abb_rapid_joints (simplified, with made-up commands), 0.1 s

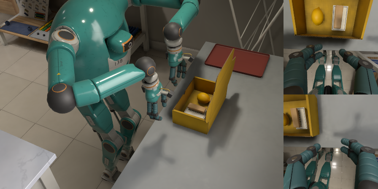R joints 80 74 -64 120 -92 77 -27, 436 -206 952, 14 13 -98, 2 -99 -13, 50, tips 0 -35 146, 12 33 147, -12 33 147. L joints 94 34 -69 103 -97 93 -4, 426 -5 956, 10 0 -100, -1 -100 0, 41, tips 0 29 146, 12 -28 147, -12 -28 147. Torso joints 470. Base. Camera 836 -963 1835, -39 62 -68, 88 47 -8
T_ROB_R: MoveAbsJ [80.5,74.4,-64.4,119.8,-92.1,77.0,-26.7], v10, fine, tool0;
T_ROB_R: g_MoveTo 50.4;
T_ROB_R: Set_thumb [0.0,-34.6,145.9];
T_ROB_R: Set_index [11.5,33.1,146.7];
T_ROB_R: Set_middle [-11.5,32.8,146.8];
T_ROB_L: MoveAbsJ [94.2,34.2,-68.5,102.6,-97.3,93.0,-3.5], v10, fine, tool0;
T_ROB_L: g_MoveTo 40.6;
T_ROB_L: Set_thumb [0.0,29.5,145.7];
T_ROB_L: Set_index [11.5,-28.3,146.9];
T_ROB_L: Set_middle [-11.5,-28.1,147.1];
Set_torso [470.3];
Set_base [0.0,0.0,0.0];

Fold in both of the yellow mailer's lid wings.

T_ROB_R: MoveAbsJ [81.2,73.9,-63.0,117.8,-91.9,75.8,-31.5], v80, fine, tool0;
T_ROB_R: g_MoveTo 50.5;
T_ROB_R: Set_thumb [0.0,-34.5,146.0];
T_ROB_R: Set_index [11.5,33.4,147.0];
T_ROB_R: Set_middle [-11.5,33.0,147.1];
T_ROB_L: MoveAbsJ [92.9,39.0,-67.3,104.7,-97.2,91.8,-7.8], v200, fine, tool0;
T_ROB_L: g_MoveTo 42.0;
T_ROB_L: Set_thumb [0.0,30.5,145.7];
T_ROB_L: Set_index [11.5,-29.3,147.0];
T_ROB_L: Set_middle [-11.5,-29.1,147.1];
Set_base [-0.1,0.0,0.0];
